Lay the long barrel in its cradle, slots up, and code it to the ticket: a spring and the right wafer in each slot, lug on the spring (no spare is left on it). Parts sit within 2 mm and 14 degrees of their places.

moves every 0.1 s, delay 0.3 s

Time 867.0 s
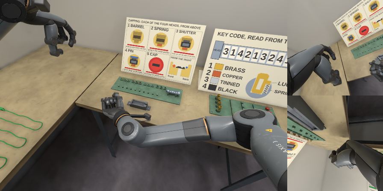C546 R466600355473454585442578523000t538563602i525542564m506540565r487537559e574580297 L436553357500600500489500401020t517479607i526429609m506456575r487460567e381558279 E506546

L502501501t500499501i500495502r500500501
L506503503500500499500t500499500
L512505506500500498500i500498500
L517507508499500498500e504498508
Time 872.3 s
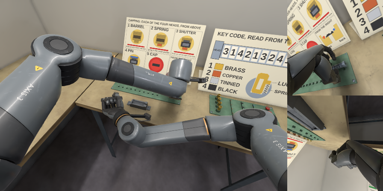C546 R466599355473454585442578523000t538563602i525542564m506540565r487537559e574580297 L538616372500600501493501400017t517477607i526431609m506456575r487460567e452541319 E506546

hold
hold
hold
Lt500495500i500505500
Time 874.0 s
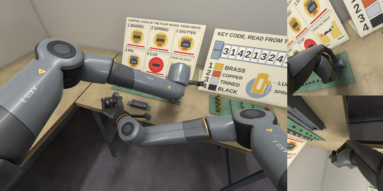C546 R466599355473454585442578523000t538563602i525542564m506540565r487537559e574580297 L538619372501600501493501400005t517469608i525440609m506456575r487460567e452543319 E506546

Lm500500497r500500497
Lm500500497r500500497
Li499509495m500500497r500500497
hold
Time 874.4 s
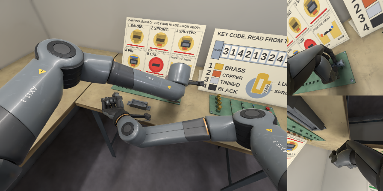C546 R466600355473454585441578523000t538563602i525542564m506540565r487537559e574580297 L538619372501600501493501400004t517469607i525441610m506456571r487460563e452543319 E506546

L500499499m500500497r500499497
L500496499500501500500
L499490499500504500500m500500497r500499498
L498482499500508500500
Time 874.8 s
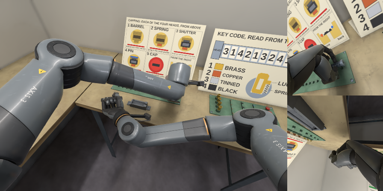C546 R466600355473454585442578523000t538563602i525542564m506540565r487537559e574580297 L538619372501600501493501400004t517469607i525442610m506456568r487460560e452543319 E506546

L494480498500514500500
L490482496499523500500t501492497m500499498r500499499e473484498
L487487495499530500500e467485496
L485492495500532500500e467490495
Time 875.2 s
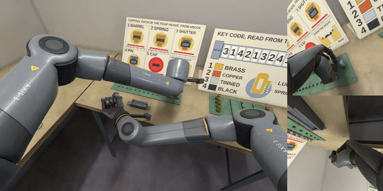C546 R466599355473454585441578523000t538563602i525542564m506540565r487537559e574580297 L538613371501600501484501401004t517469607i525442609m506456565r487459557e450541319 E506546

L485497494500532500500e472494495
L485499494499532500500e476492494
L485500494499532500500
L486499495500532500500
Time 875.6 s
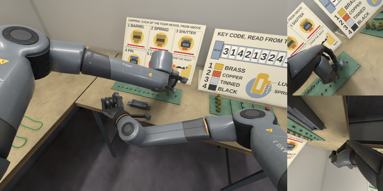C546 R466600355473454585442578523000t538563602i525542564m506540565r487537559e574580297 L532609369500600501443501418004t517469608i525442609m506455563r486458557e437536318 E506546

L486499495500532500500
L486500494499531500500
L485500494499532500500
L485500494499532500500
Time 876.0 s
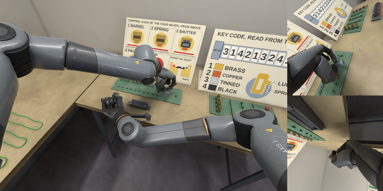C546 R466600355473454585442578523000t538563602i525542564m506540565r487537559e574580297 L526609367500600501411500454004t517469608i525442609m506455563r486458557e429533316 E506546

L485500494499532500500
L486500493499532501500
L486500493500532501500e510514505
L486500493500532501500e512509503
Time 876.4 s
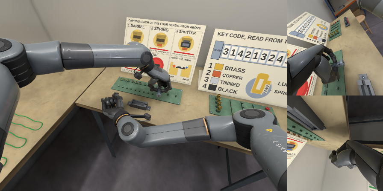C546 R466600355473454585442578523000t538563602i525542564m506540565r487537559e574580297 L519609364500600501400500500004t517469608i525442609m506455563r486458557e425540316 E506546

L485500493499532501500e515509504
L485500494499532501500e517506505
L486500494499533501500
L486499493499533501500
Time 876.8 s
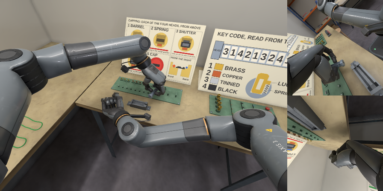C546 R466600355473454585442578523000t538563602i525542564m506540565r487537559e574580297 L513609361501600502411500546004t517469608i525443609m506455563r486458557e427547317 E506546

L485500493499532501500
L485500493500532501500e515501502
L484501493500532501500e514498502
L483503493500532501500e510499501
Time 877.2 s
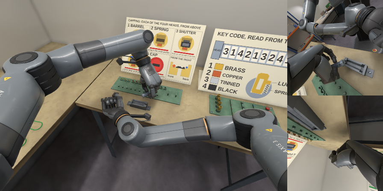C546 R466600355473454585441578523000t538563602i525542564m506540565r487537559e574580297 L506609359502600501444500583004t517469608i525443609m506455563r486458557e434549318 E506546

L484505492500529502500e507501501
L485508492500524502500
L488507494500516501500
L493504497500507501500
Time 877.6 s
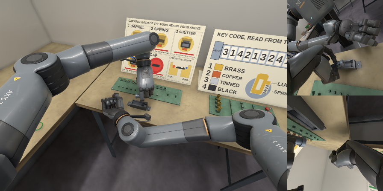C546 R466600355473454585441578523000t538563602i525542564m506540565r487537559e574580297 L500610356502600501488499599004t517469608i525443609m506455563r486458557e439550319 E506546

L498501499500502501500
hold
hold
hold
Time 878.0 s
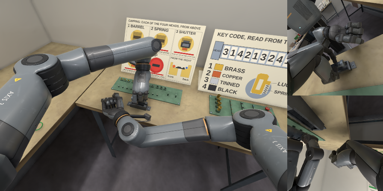C546 R466600355473454585442578523000t538563602i525542564m506540565r487537559e574580297 L496613354501600501508499600004t517469608i525443609m506455563r486458557e439551319 E506546

L499504499501501502500
L499508498502502503500
L500508499502502502500
L500505500
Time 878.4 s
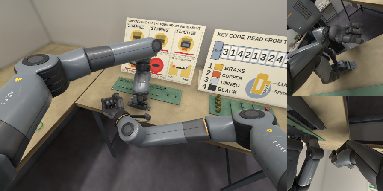C546 R466600355473454585442578523000t538563602i525542564m506540565r487537559e574580297 L495613354501600501508499600004t517469608i525443609m506455563r486458557e439551319 E506546

L499503499
L499501499
hold
hold
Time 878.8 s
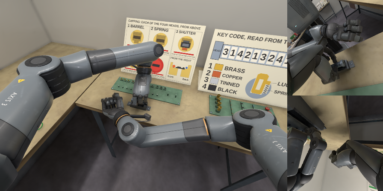C546 R466600355473454585441578523000t538563602i525542564m506540565r487537559e574580297 L495616354498600503510497599004t517469608i525443609m506455563r486458557e439552319 E506546

L500501500
L500502500
L501503500
L502503499
L501503499
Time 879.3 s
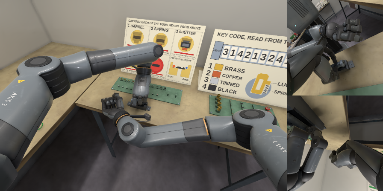C546 R466600355473454585442578523000t538563602i525542564m506540565r487537559e574580297 L495617354498600503510497599004t517469608i525443609m506455563r486458557e439553319 E506546

L500503500
L500502500
hold
hold
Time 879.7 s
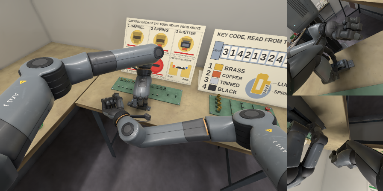C546 R466600355473454585442578523000t538563602i525542564m506540565r487537559e574580297 L495618354498600503510497599004t517469608i525443609m506455563r486458557e440553319 E506546

L500500500t502494497i500506497
Lt501498499i500502499
Lt500501500i500499500
Lt500502500
Lt500503500i500498500
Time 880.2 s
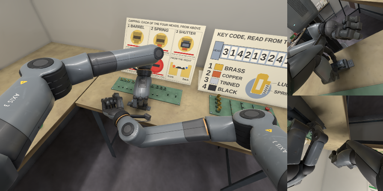C546 R466600355473454585442578523000t538563602i525542564m506540565r487537559e574580297 L495619354498600503510497599004t517469608i525443609m506455563r486458557e440554319 E506546

Lt500503500i500497500
Lt500506500i501491500m500501505r500501504
Lt500506501i501490500m500500506r500501505
Lt501504500m500500506r500501505
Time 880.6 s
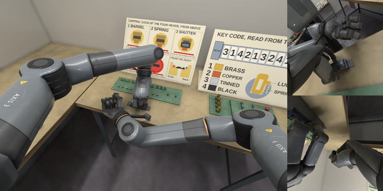C546 R466600355473454585442578523000t538563602i525542564m506540565r487537559e574580297 L495619354498600503510497599007t517471608i525441609m506455563r486458557e440554319 E506546

Lt500501500m500500506r500501505
L500499500m500501505r500501505
L500496500m500501504
L500491500t500497500i500503500r500500502
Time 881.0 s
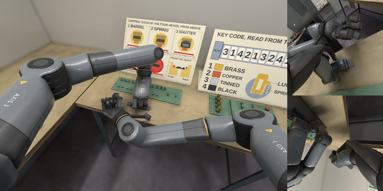C546 R466600355473454585442578523000t538563602i525542564m506540565r487537559e574580297 L495619354498600503510497599018t517477608i526431609m506455569r487459561e440554319 E506546

L499484501500497500500t500495500i499506500
L497478503500493500500e494488500
L494482507499485500500i499505500e490490499
L491489511499478499500t500498500e487496498
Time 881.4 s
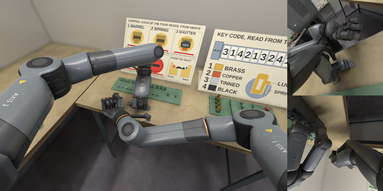C546 R466600355473454585442578523000t538563602i525542564m506540565r487537559e574580297 L495617354498600503510497599016t517476608i526431609m506456574r487460566e439553319 E506546

L489497514499474499500e486498498
L489501514500473500500t500498500
L489502514500474500500t500500499i500502499
L489502513500474499500t501498498i500504497m500500498r500500498
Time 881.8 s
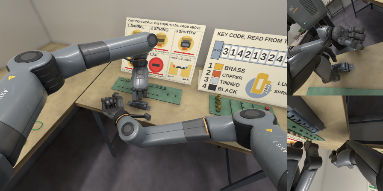C546 R466600355473454585441578523000t538563602i525542564m506540565r487537559e574580297 L493609357498600502489498599008t517472608i525438610m506457574r487460566e435549319 E506546

L489503513500474499500t500501500i500500499m500500501r500500501
L489502513500474500500t500499501i500498501r500500501
L489502514500474500500e481497494
L489503513500474499500t500499500e481496493
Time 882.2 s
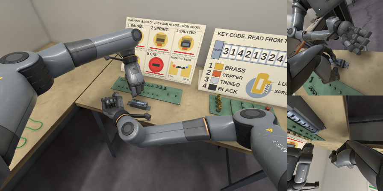C546 R466599355473454585442578523000t538563602i525542564m506540565r487537559e574580297 L488609363498600501450498587006t517470607i525440608m506456574r487460566e428549317 E506546

L489502513500474499500
L489502513500474499500
L489502513501473499500
L489503513501473500500
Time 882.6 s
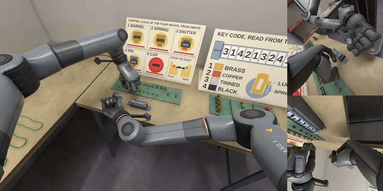C546 R466600355473454585441578523000t538563602i525542564m506540565r487537559e574580297 L484611369498600499421499561006t517469608i525438609m506457575r487460567e420549315 E506546

L489502513501474500500e483493491
L489502513501474499500
L489502513501474499500
L489502513500474500500
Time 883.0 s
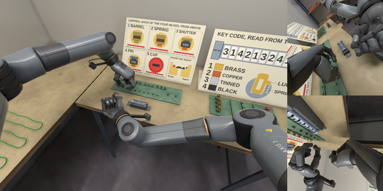C546 R466600355473454585442578523000t538563602i525542564m506540565r487537559e574580297 L479612375499600499403499524006t517469607i525438609m506457575r487460567e412548311 E506546

L489502514500474500500
L490502513501474499500e491488493
L490503512501474499500
L489503513501474500500
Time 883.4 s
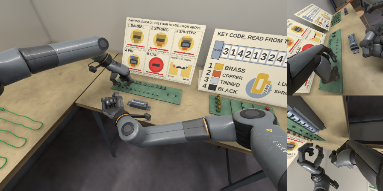C546 R466600355473454585442578523000t538563602i525542564m506540565r487537559e574580297 L474613381500600499401500485006t517469607i525438609m506457575r487460567e406545307 E506546

L491508511501478500500
L494511508501483500500
L496508504500490500500
hold
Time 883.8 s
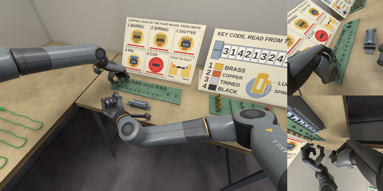C546 R466599355473454585442578523000t538563602i525542564m506540565r487537559e574580297 L470614387501600500415500447006t517469607i525438609m506457575r487460567e402541304 E506546

L500500500
hold
L500501500
L500504500
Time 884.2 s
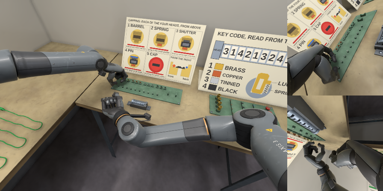C546 R466599355473454585442578523000t538563602i525542564m506540565r487537559e574580297 L468617389501600500425501434006t517469607i525438609m506457575r487460567e402540304 E506546

L499507500500500501500
L499507500
L500505500
hold
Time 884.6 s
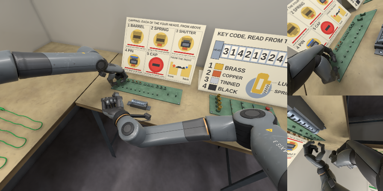C546 R466599355473454585442578523000t538563602i525542564m506540565r487537559e574580297 L468618389501600500425501434006t517469607i525438609m506457575r487460567e402540304 E506546

hold
L500500500
hold
Lt500498500i500503500
Lt500495500i500505500
Li500505500
Li500505500
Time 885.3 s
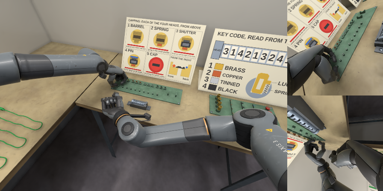C546 R466599355473454585442578523000t538563602i525542564m506540565r487537559e574580297 L468620390500600500425500434006t517469607i525438609m506457575r487460567e403541305 E506546

Lt500497500i500505500
Lt500497500i500505500
Lt500497500i500504500
Lt500496500
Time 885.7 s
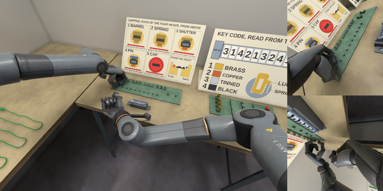C546 R466599355473454585442578523000t538563602i525542564m506540565r487537559e574580297 L468620390500600500425500434000t518465608i525444609m506457575r487460567e403541305 E506546

Lt500496500
Lt500500499i500502499
Lt501498498i500504497m500500498r500500498
Lm500500497r500500497
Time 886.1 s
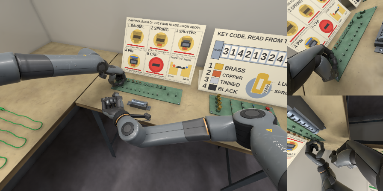C546 R466599355473454585442578523000t538563602i525542564m506540565r487537559e574580297 L468620390500600500425500434000t517462608i524449610m506457575r487460567e403541305 E506546

Lt501497498i500504497m500500497r500500497
L500497500i500504498m500500497r500500497
L500495500m500500497r500500497
L501491499m500500497r500500497
